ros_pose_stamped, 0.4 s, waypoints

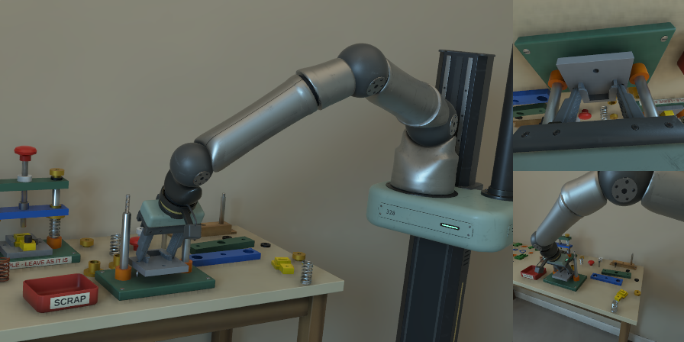R 630 -272 864, -17 -47 -87, 94 -35 0, 54. Base. Camera 1639 654 1304, -80 -56 -19, -59 80 9
pose: {position: {x: 0.6300, y: -0.2716, z: 0.8642}, orientation: {x: 0.794, y: 0.550, z: -0.212, w: 0.149}}
gripper: {position: 0.0536}
base: {forward: 0.0000, left: 0.0000, turn_left: 0.000}

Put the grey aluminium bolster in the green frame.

pose: {position: {x: 0.6306, y: -0.2706, z: 0.8566}, orientation: {x: 0.794, y: 0.550, z: -0.212, w: 0.149}}
gripper: {position: 0.0433}
